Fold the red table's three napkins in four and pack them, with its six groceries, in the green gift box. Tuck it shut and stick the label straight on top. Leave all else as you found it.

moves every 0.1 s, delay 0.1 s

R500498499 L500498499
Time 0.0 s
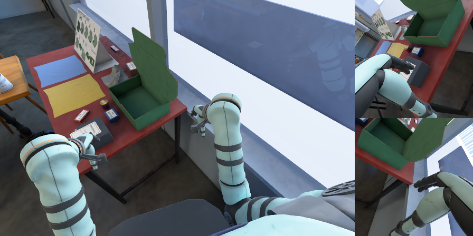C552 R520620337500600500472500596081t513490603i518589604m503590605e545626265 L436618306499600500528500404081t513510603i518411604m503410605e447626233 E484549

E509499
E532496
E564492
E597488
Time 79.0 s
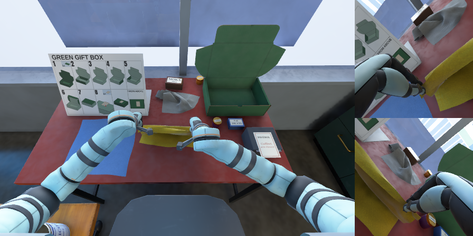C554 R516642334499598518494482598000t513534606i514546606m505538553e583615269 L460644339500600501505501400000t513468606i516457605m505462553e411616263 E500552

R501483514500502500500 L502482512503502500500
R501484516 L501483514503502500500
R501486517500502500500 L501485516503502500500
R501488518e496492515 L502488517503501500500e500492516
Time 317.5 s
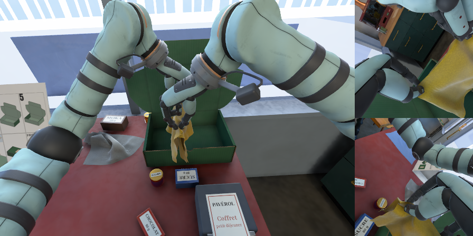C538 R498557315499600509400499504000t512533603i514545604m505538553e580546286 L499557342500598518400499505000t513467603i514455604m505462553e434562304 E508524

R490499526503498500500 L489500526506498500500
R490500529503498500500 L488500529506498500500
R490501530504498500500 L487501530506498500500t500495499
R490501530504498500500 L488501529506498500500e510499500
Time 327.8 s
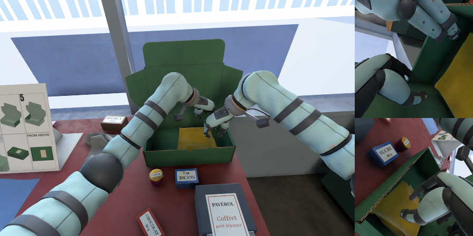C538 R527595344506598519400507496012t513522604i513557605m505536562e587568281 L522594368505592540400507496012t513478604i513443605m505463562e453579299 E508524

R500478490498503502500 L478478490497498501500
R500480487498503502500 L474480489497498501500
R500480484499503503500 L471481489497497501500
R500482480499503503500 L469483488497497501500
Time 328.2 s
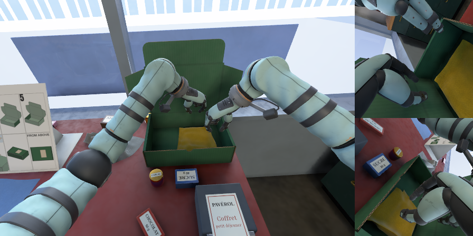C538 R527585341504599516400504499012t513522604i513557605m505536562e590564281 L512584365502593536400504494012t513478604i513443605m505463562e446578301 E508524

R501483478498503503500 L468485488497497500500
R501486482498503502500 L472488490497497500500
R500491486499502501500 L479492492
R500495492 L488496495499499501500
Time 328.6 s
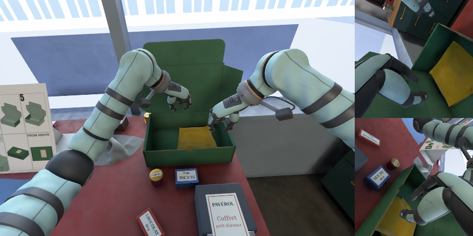C538 R527578332500599514400500504012t513522604i513557605m505536562e596562278 L498577359500595532401503489012t513478604i513443605m505463562e435577301 E508524

hold
hold
hold
hold
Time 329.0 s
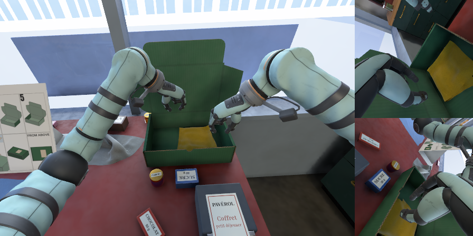C538 R527577330500599514400499505012t513522604i513557605m505536562e597561277 L495577358499595531401502488012t513478604i513443605m505463562e433577301 E508524

hold
R500496498 L500496499
R500491498e498492499 L500491498e499489499
R500485498e497484496 L499484498e496479497
R499479497501500500500e496478494 L499478497e496471494
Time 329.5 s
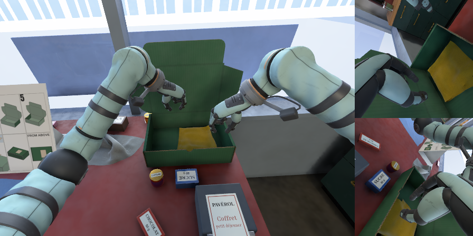C538 R527576330500599514400499505012t513522604i513557605m505536562e597560277 L495576359498595531401502488012t513478604i513443605m505463562e432576301 E508524

R499476497e494475494 L500475496e497468493
R500472498e493472495 L500472497e499465494
R500476499e493476495 L500476499e501470494
R500480500e493479495 L500480500501500500500e503474494
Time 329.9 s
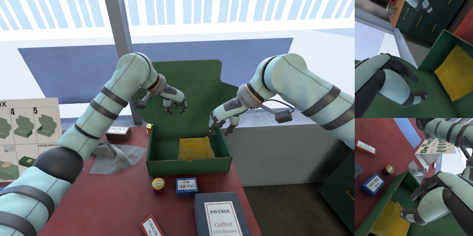C535 R528576336500599515400499505012t513522604i513557605m505536562e597560281 L496576365498595531401502488012t513478604i513443605m505463562e431573306 E508524

R500481500e493479495 L500481500e503475493
R500479499e494478495 L500479499e503474493
R500480498e494480495 L500480498e504475494
R499480498e493480496 L500480498e504475494
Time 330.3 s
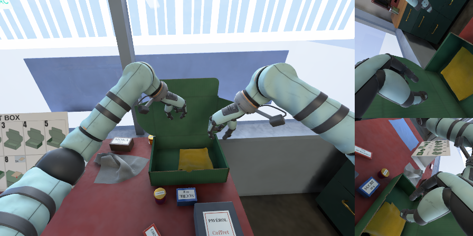C533 R529579342500599514400499505012t513522604i513557605m505536562e595560284 L497578371498595532401502488012t513478604i513443605m505463562e433572308 E508524

R500479499e493479496 L499478499e505474494
R500480500e493480496 L499480499e505475494
R500480500e493480496 L500481499e505475495
R500480499e493479497 L500480499e506475495
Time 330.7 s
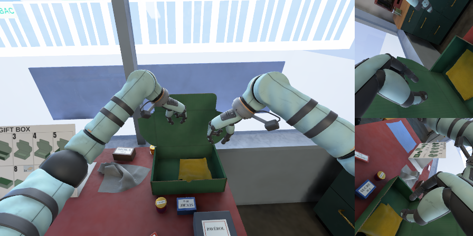C531 R530580347500599514400499505012t513522604i513557605m505536562e594560287 L498580376499595532401502488012t513478604i513443605m505463562e434570311 E508524

R500479499e493479497 L500478499e506474495
R500479499e493479497 L500478499499500500500e506474495
R499480499e493480498 L500480499e506475496
R500481499e493482498 L500482499e505478496
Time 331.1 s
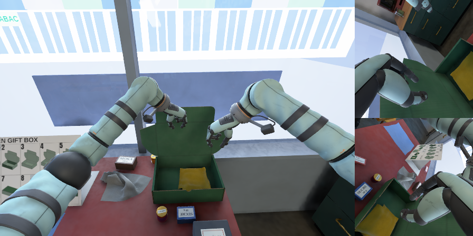C529 R531582352500599514400499505012t513522604i513557605m505536562e592561290 L498582381499595532401502488012t513478604i513443605m505463562e437569313 E508524

R500482499e494483498 L500483499e505479496
R500483499e493483498 L500483499e505480496
R500486499e493485498 L499486499e505481496
R500491499e494490499 L499491498e504486496
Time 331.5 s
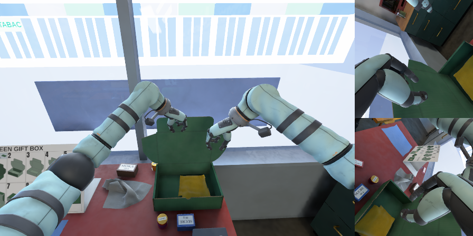C527 R531584356500599514400499505012t513522604i513557605m505536562e591563293 L499584385499595531401502489012t513478604i513443605m505463562e439570316 E508524

R499496499499500500500 L500497498
R499499499
hold
hold
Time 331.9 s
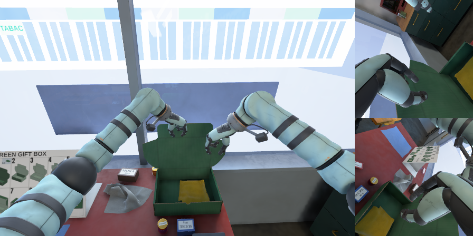C526 R531587358500599513400499505012t513522604i513557605m505536562e590566294 L499587387498595531401502489012t513478604i513443605m505463562e440572317 E508524

hold
E501504
E505522
R500498498 E513551
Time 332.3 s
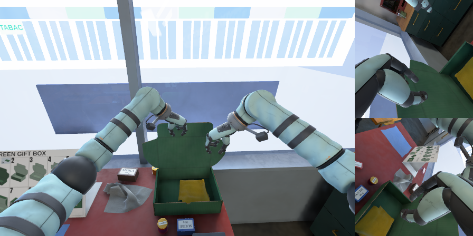C527 R532587358500599513400499505012t513522604i513557605m505536562e590565294 L499587386499595531401502489012t513478604i513443605m505463562e440571316 E508524

E520579
E523593
E521586
E515560
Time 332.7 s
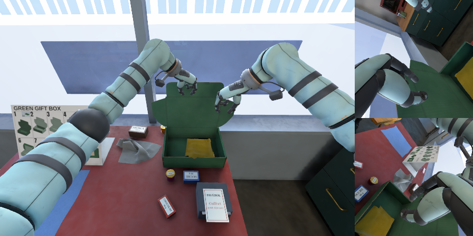C543 R541581357501599513401499512012t513522604i513557605m505536562e594559289 L511581388501595531400502495012t513478604i513443605m505463562e446565322 E512540

hold
hold
hold
hold
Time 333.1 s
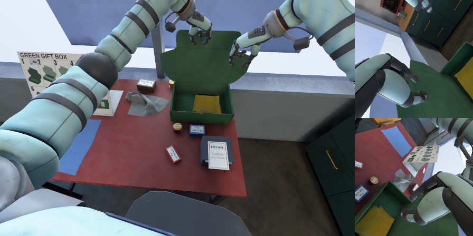C554 R547576357501599513401499517012t513522604i513557605m505536562e597555286 L519576389502595531400502501012t513478604i513443605m505463562e451561327 E515552

hold
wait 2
B499505502
B497515506
B495528511
